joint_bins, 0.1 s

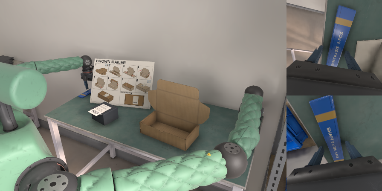R joints 87 27 -83 50 -97 79 6, 1100 -276 22, 22 7 -97, -30 95 0, 70. L joints 118 78 -123 85 99 -83 21, 717 752 24, 2 -5 -100, 29 -96 6, 70. Torso joints 462. Camera -15 -739 770, 57 69 -45, 76 -65 -4

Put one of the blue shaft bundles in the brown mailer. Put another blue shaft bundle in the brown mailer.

128 128 128 128 128 128 128 161 122 129 135 128 127 127 128 161 128
